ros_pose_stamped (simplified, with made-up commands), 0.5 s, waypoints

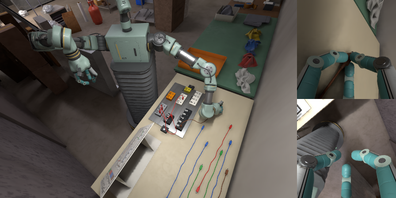R 436 -123 467, 0 0 -100, -1 -100 0, 23, tips 0 -20 147, 17 10 146, -17 9 146. L 252 697 14, -60 62 -51, -35 37 86, 9, tips 0 16 147, 11 1 143, -12 0 143. Base. Camera 887 306 947, -58 -16 -80, -13 99 -10
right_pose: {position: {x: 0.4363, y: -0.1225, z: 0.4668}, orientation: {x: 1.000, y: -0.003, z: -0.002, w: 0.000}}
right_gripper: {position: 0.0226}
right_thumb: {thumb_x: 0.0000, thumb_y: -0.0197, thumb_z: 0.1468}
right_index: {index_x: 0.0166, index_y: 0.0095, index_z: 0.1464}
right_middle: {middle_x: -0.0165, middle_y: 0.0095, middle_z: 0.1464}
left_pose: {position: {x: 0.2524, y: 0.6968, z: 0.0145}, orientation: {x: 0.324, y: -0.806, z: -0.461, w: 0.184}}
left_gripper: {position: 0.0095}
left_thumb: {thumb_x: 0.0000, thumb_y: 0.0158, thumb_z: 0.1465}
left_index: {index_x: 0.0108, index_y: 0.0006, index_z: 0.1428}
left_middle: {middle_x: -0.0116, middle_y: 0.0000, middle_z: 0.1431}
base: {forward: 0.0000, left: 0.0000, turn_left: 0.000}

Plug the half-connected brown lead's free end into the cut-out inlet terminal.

right_pose: {position: {x: 0.4364, y: -0.1225, z: 0.4668}, orientation: {x: 1.000, y: -0.003, z: -0.003, w: 0.000}}
right_gripper: {position: 0.0230}
right_thumb: {thumb_x: 0.0000, thumb_y: -0.0198, thumb_z: 0.1468}
right_index: {index_x: 0.0168, index_y: 0.0097, index_z: 0.1465}
right_middle: {middle_x: -0.0168, middle_y: 0.0097, middle_z: 0.1466}
left_pose: {position: {x: 0.2540, y: 0.6957, z: 0.0332}, orientation: {x: 0.323, y: -0.813, z: -0.451, w: 0.177}}
left_gripper: {position: 0.0000}
left_thumb: {thumb_x: 0.0000, thumb_y: 0.0157, thumb_z: 0.1465}
left_index: {index_x: -0.0059, index_y: 0.0033, index_z: 0.1336}
left_middle: {middle_x: 0.0052, middle_y: 0.0029, middle_z: 0.1339}
base: {forward: 0.0001, left: 0.0000, turn_left: 0.000}
